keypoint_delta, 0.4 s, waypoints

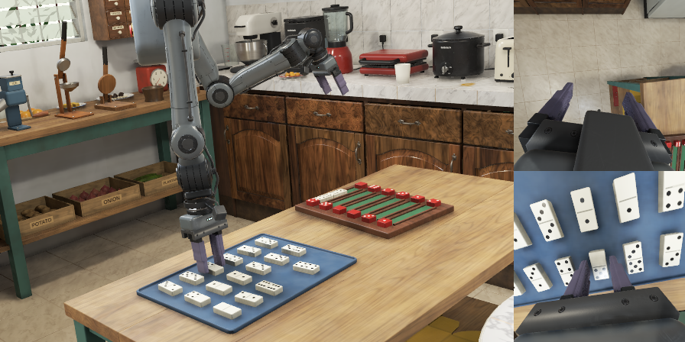R -153 590 1388, 8 99 -8, -73 0 -68, 37. L 248 377 2356, 39 91 14, 49 -7 -87, 94. Base. Camera 1434, -2 27 96, 100 8 0

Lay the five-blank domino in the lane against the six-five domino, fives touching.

R500495501473500474527500525 L500500500 B500500500
